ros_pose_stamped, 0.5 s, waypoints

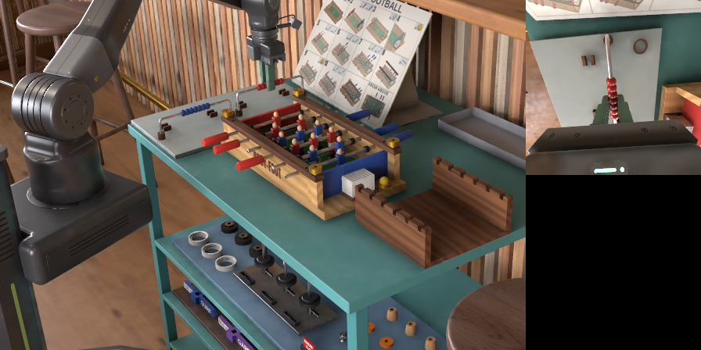R 725 23 73, 0 0 -100, -33 -94 0, 15. Base. Camera -849 -1341 897, 66 59 -46, 64 -77 -7
pose: {position: {x: 0.7249, y: 0.0235, z: 0.0728}, orientation: {x: 0.986, y: -0.166, z: -0.001, w: 0.002}}
gripper: {position: 0.0145}
base: {forward: 0.0000, left: 0.0000, turn_left: 0.000}

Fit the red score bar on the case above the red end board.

pose: {position: {x: 0.6866, y: -0.0085, z: 0.1584}, orientation: {x: 0.986, y: -0.166, z: 0.000, w: 0.002}}
gripper: {position: 0.0001}
base: {forward: 0.0000, left: -0.0001, turn_left: 0.000}
